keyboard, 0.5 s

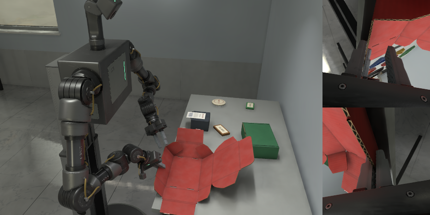R -10 891 1091, 63 68 38, -77 62 17, 3. L -6 841 1211, 37 67 -65, 78 -60 -18, 30. Base. Camera 935, -1 46 89, 100 2 0

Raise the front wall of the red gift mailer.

R> x3 L> a7 f13 s26 i1 q2 l1
